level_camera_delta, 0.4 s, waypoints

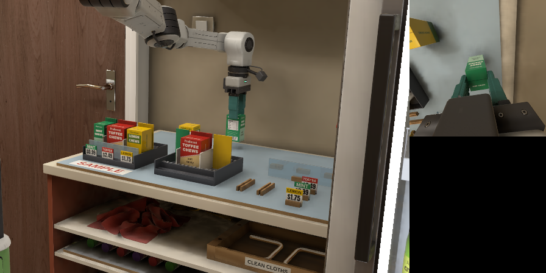R 114 312 1737, 0 100 0, 47 0 88, 39. Base. Camera 436, 1 22 98, 100 -4 0

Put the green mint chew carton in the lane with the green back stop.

R443451412500554501498 B500500500
